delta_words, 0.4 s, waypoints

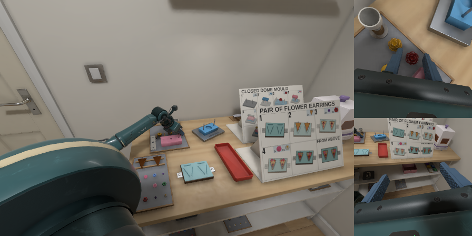R 433 156 -134, 15 34 93, 92 -38 -1, 110. L 13 453 600, 45 79 41, 67 0 -74, 44. Base. Head 44 31. Camera 1284, 0 51 86, 100 0 0

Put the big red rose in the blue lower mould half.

R right 0 L up 1 tipaway 0 close 22 B500500500 E499500
